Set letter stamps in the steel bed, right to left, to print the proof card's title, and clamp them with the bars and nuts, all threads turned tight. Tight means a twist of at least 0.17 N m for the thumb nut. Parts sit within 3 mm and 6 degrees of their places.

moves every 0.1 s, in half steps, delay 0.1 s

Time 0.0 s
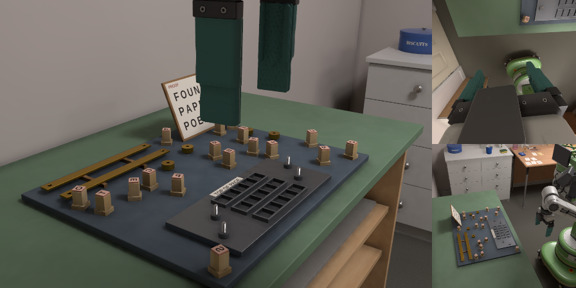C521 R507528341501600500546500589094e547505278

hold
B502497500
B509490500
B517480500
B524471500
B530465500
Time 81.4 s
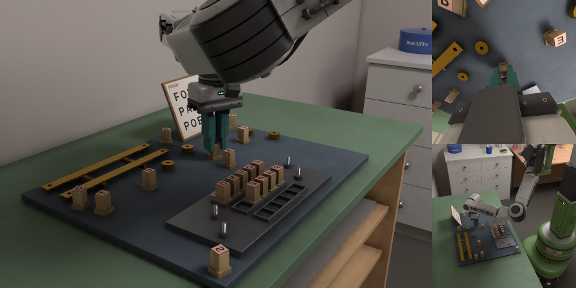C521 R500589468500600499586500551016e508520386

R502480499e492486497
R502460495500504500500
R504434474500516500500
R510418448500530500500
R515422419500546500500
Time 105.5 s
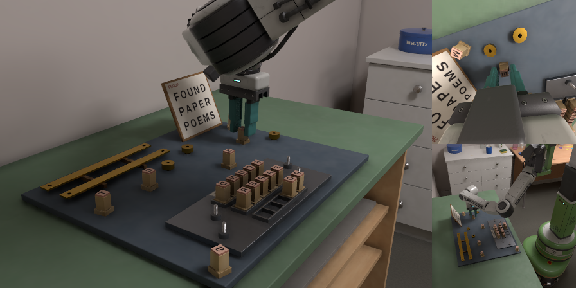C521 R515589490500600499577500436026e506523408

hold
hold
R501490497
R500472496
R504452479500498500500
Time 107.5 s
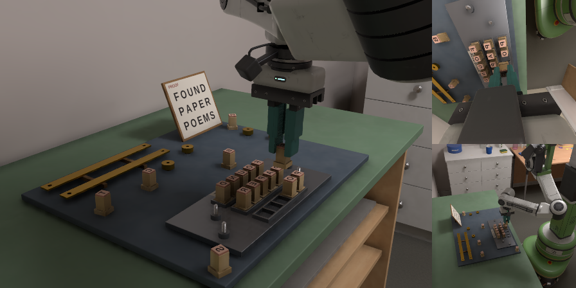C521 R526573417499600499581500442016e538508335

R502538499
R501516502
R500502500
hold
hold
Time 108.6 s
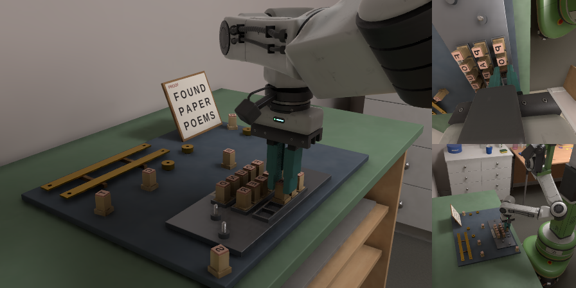C521 R526585416499600499581500442016e541512335

hold
hold
R502502499499500498512
hold
hold
R502502499500500500500
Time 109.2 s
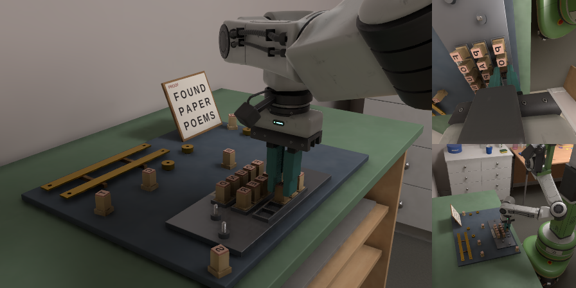C521 R526586416500600499581500442016e541512336

hold
hold
R500496500
R501482502
R500464504500496500500
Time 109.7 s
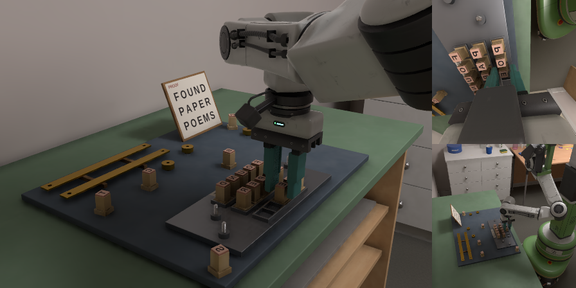C521 R526586416500600499582500442028e541512335

R496440521500484500500
R491426545500470500500
R487442580500448500500
R482468606500428500500e422556603
R480490620499418498500e405534619
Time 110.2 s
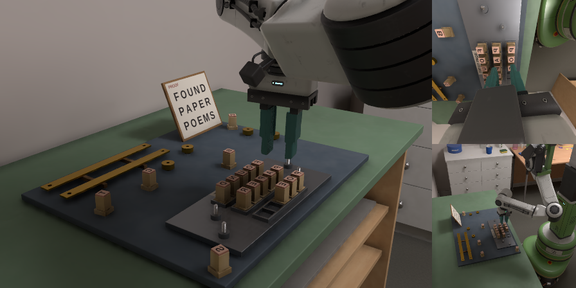C521 R524572425499600499592500461028e533515343

R479500622502416499500e404506622
R481506622502416499500e424508622
R481510622500416500500e442514623
R479512622500416500500e465528622
R479514622503416501500e470514617
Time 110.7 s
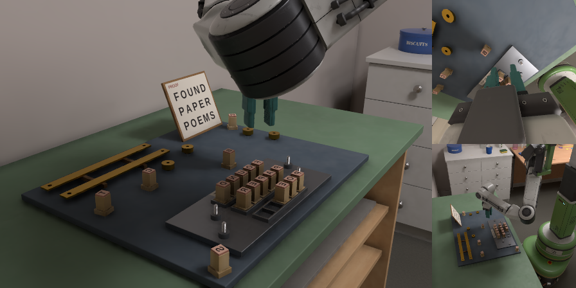C521 R519572457501600499593500536028e512521375

R478516621503416501500e480512615
R476516621501416502500e493518616
R478516621503418501500e508524614
R480518620503418501500e513518612
R478522616503420501500e516510608
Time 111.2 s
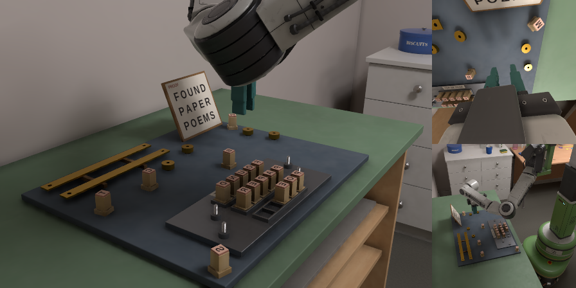C521 R514576489501600499543500590028e508526407

R479524607503426501500e517502599
R483524577503446501500
R490522543501468502500
R493514518501486502500
hold
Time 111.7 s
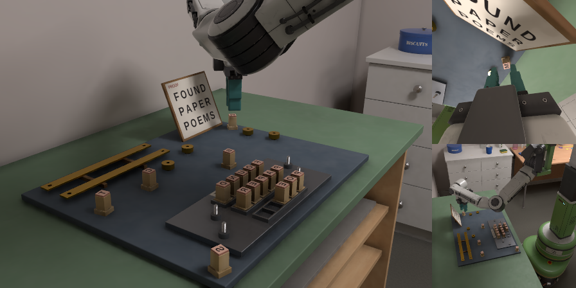C521 R510582512501600499489501599028e512527429

hold
hold
R500512500500498500500
R502524499500496500500
R503530501500496500500
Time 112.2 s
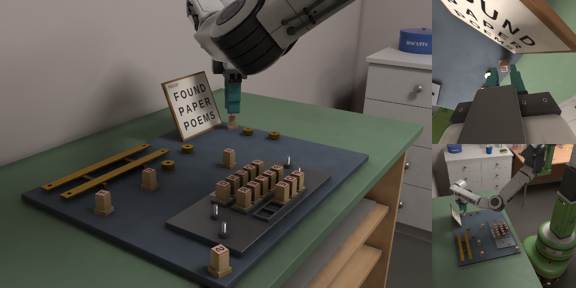C521 R510584513501600500486500599028e513527430

R500526500
R500516500
hold
R500500500
hold
R500500500500500500472
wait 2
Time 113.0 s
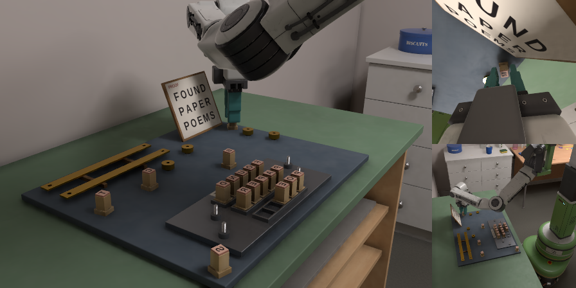C521 R510589513501600500485500599028e515530430

hold
hold
hold
R502496499
R500482496501502502500
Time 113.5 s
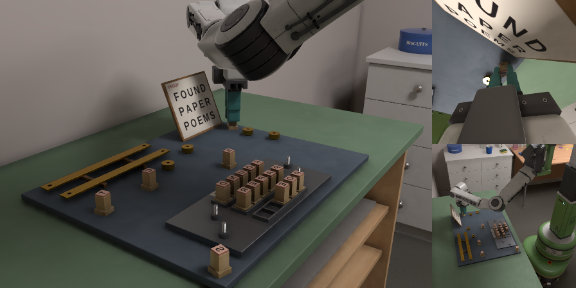C521 R510589513501600500485500599016e515530430

R503466486501508502500
R506452454500530500500
R511446419499554498500e475488422
R513450394499568498500e472484401
R515458384497576499500
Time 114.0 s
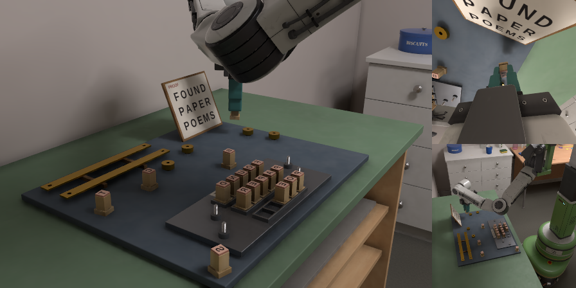C521 R511578501500600501512499599016e511528420

R518462379497578499500
R517464377498580501500e479456385
R517466377498580501500e473430383
R517470377497580499500e487432384
R517472377497580499500e506442382
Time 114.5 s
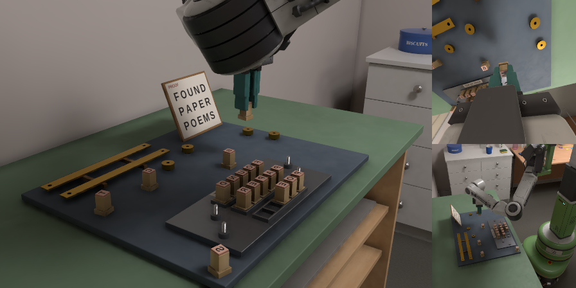C521 R515568470499600500574500567016e505519390

R517472377497580499500e518442379
R516474375497580499500e528436379
R514480376497582499500e541430378
R516486375499582498500e557426380
R517494377500580500500e572424380
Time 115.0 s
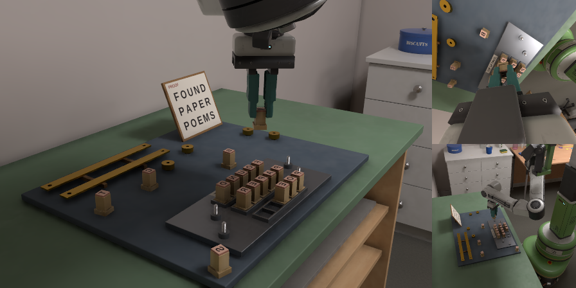C521 R519562437500600499600500499016e511502358

R515516383500578500500e582434393
R513540394498570501500e590466411
R510572428498548501500e568506447
R506592463500526500500e540534481
R501582487500512500500
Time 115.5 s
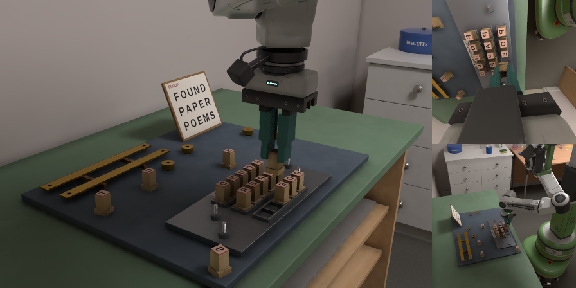C521 R523573412500600499583500445016e532491333

R499554494
R499526498
hold
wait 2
R501500502
R501502502
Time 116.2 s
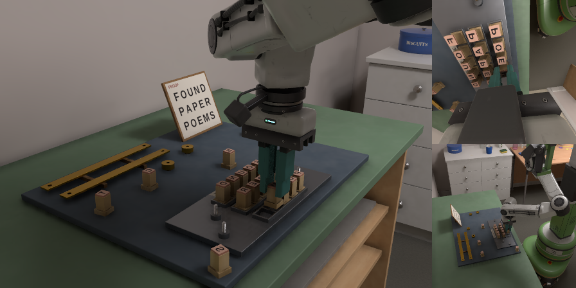C521 R522583411500600500582500442016e534497333

R500506500
R500510500
R502512499
R502510499
hold
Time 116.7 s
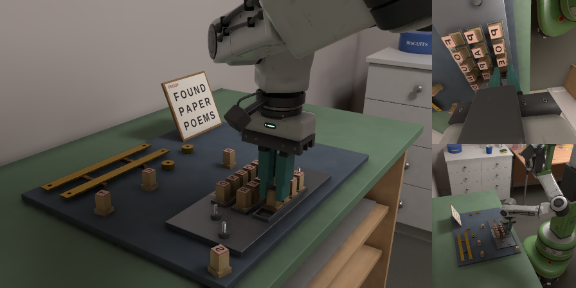C521 R522585411499600500582500442016e534498334

hold
R502502499499500498512
hold
hold
R502502499500500500500
hold
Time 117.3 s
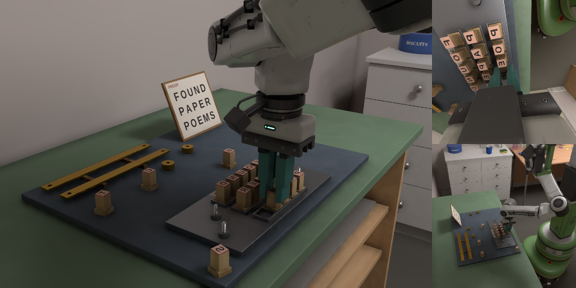C521 R522586411500600499582500442016e534498334

hold
R500496500
R499484498
R498470494500496500500
R486460478500478500500
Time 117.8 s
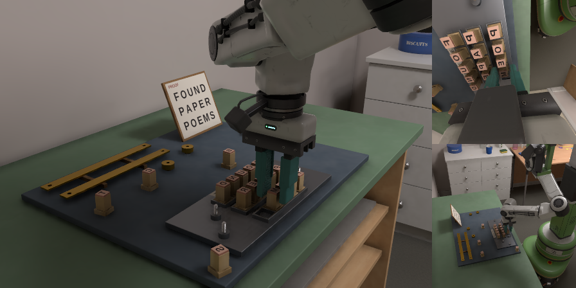C521 R523585411500600499582500442028e534498333

R475458458500454500500
R460470432500430500500
R450488415500412500500
R447502407500404500500
R448508409500404500500
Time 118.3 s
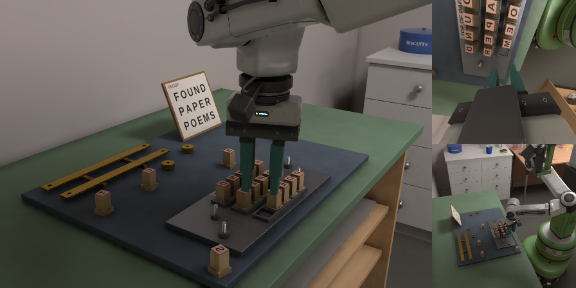C521 R514577397500600499599500487028e547493325

R449512411500408500500
R454516419500418500500
R468520446500444500500
R484522472500470500500
R493514490498488501500
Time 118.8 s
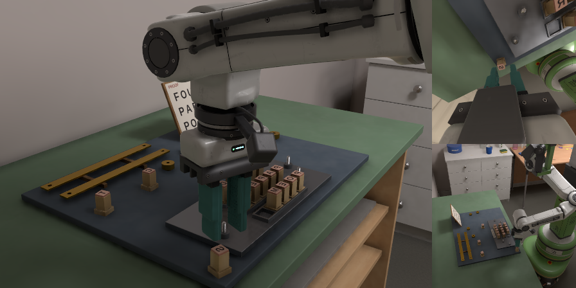C521 R503580376501600500581499559028e561499322

hold
hold
hold
hold
R501512502
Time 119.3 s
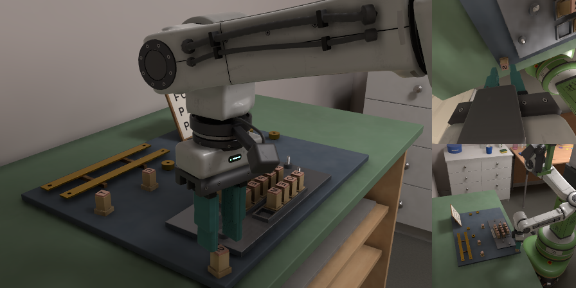C521 R502582375501600499578500563028e561501322

R502524504
R500530504500498500500
R501526502
R500516500
hold
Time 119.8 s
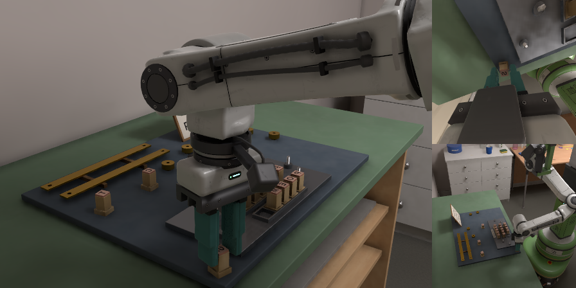C521 R502588375501600499577500564028e561504323

hold
hold
R500498500500500500472
hold
hold
R501500502
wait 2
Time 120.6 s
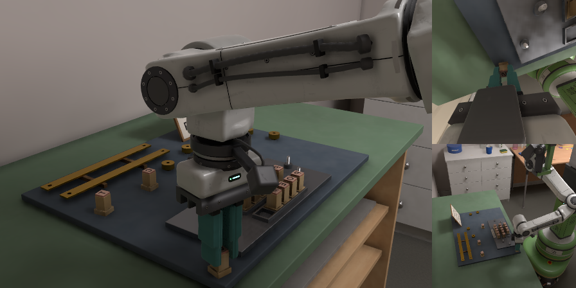C521 R502588375501600499577500564016e561504323

R501490502500504500500
R504474505500508500500
R515464524500530500500
R530466555500566500500
R542476578500594500500
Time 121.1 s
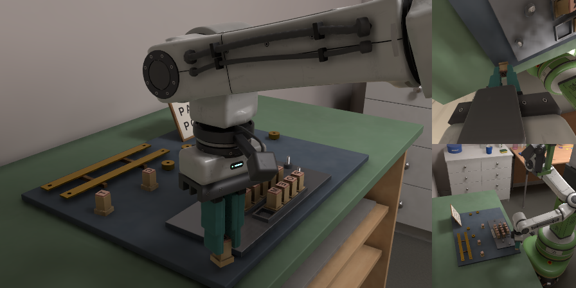C521 R503584378500600499583500556016e560501323

R548486586500608500500
R550492585500610500500
R549498583500606500500
R539506570502586499500
R526514545501554497500
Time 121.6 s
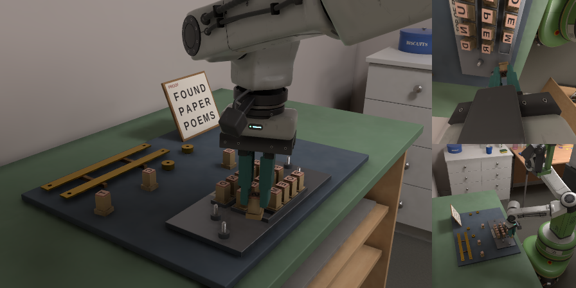C521 R515581399499600499594501466016e544494327

R513516520500526500500
R505508507500510500500
R501500502
hold
hold
